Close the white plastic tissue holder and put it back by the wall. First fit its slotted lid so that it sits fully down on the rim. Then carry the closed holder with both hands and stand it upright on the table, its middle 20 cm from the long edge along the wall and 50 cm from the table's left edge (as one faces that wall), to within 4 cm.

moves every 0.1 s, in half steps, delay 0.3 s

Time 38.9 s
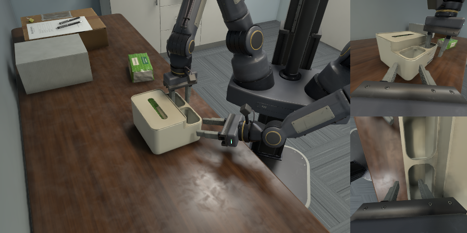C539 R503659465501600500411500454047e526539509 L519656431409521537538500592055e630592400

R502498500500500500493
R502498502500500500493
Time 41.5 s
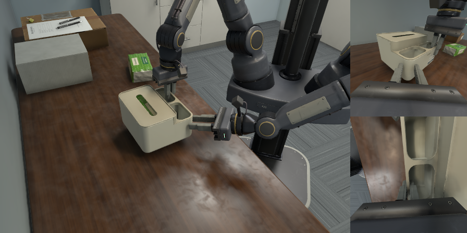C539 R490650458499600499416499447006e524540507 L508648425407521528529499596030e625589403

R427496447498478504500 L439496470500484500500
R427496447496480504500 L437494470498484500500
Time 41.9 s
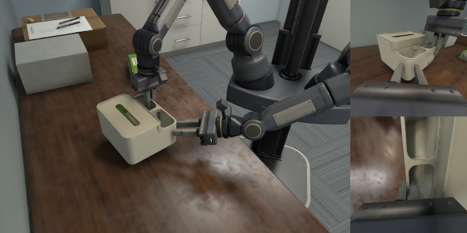C539 R473650448499600500423499436006e513548500 L495648417404522516516499599030e618593406

R427496443498478502500 L437496468500482502500
R429498447496478502500 L437498470500482502500
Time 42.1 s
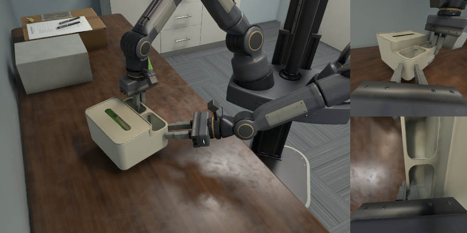C539 R464650442499600499427499431006e508552496 L488648414403522509510500600030e613596408

R436502452496480502500 L442502474500486502500
R448510459498480502500 L454510482500488502500
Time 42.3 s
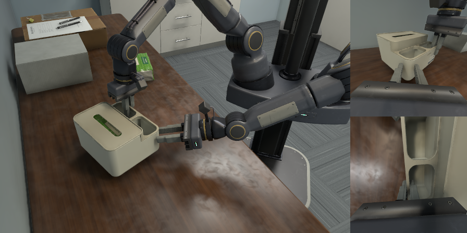C539 R456650437499600499432499427006e504558491 L481648409402522503503500600030e608599411

R461518466498482502500 L465518489500488500500
R476522476498486502500 L476522496500490500500
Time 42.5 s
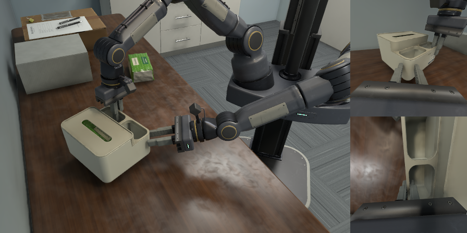C539 R448651432499600499436499423006e500565486 L475649406402521497497500600029e603602414

R486524483498488500500 L484522499498492502500
R495522489 L492520503
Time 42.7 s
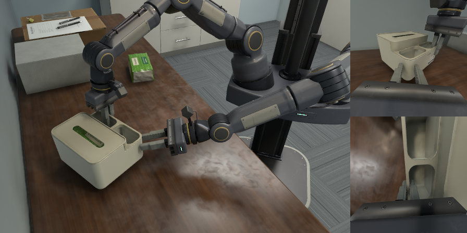C539 R443653429499600499440499420006e497571483 L471651404403522493493500600030e600605417

R502518496500494498500 L495518506
R506508499502494498500
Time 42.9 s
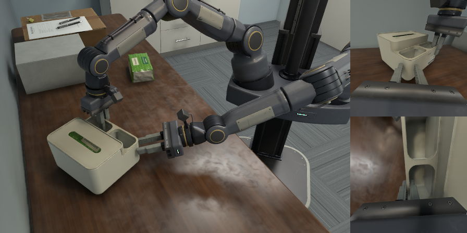C539 R441656427499600499442499418006e495575480 L470654403403522490489500599030e597608420

hold
hold
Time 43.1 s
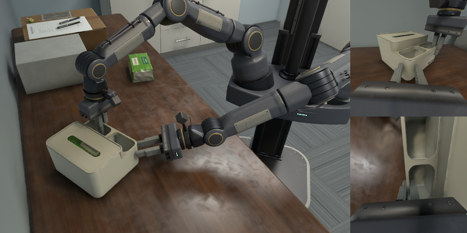C539 R440658427499600499443499418006e495577480 L469656403403521489489500599030e596610420

R508500499502494498529 L501502506500500500540
hold
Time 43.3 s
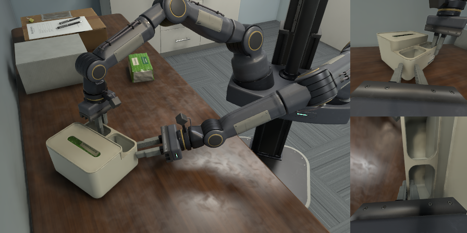C539 R440659427499600499443499418006e494577479 L469656403403521489489500599030e596610420

hold
hold
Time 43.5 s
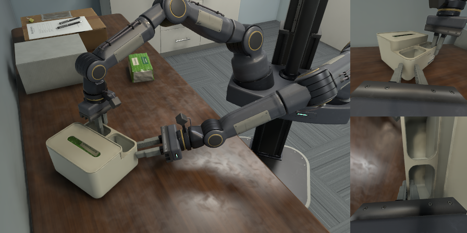C539 R440659426499600499443499418006e494577479 L469657403403520489489500599030e596610420

hold
R504498502500498500500 L504496502
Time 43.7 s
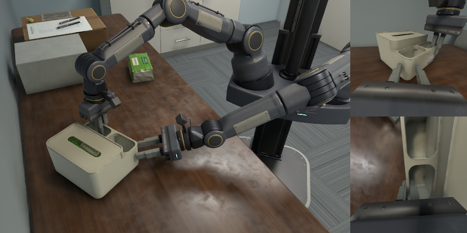C539 R440659426500600500444499417006e495577479 L469657404403521489489500599051e596611421

hold
hold
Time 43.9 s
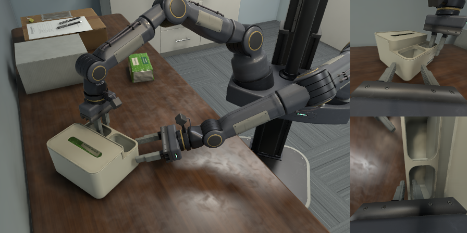C539 R441659426500600500445500417033e495577479 L469657404403521489489500599070e596611421

R502494500 L506496503500502500500
R502478500 L518494504500506500500
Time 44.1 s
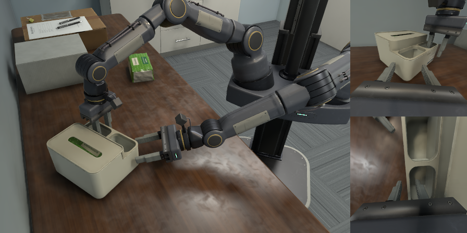C539 R441659426500600500445500417035e495577479 L469657404403521489489500599070e596611421

R504460502 L534486505500512500500
R513436507 L552474503500522500500e541460466
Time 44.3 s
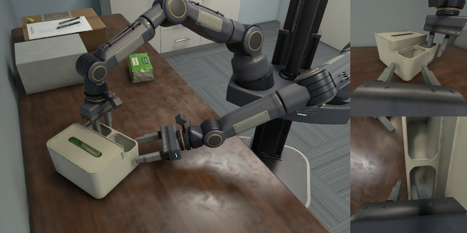C539 R441659426500600500445500417035e495577479 L469657404403521490490500599070e596611420

R525420516 L568464498500530500500e545440468
R543420530 L579458493500534500500e540430478
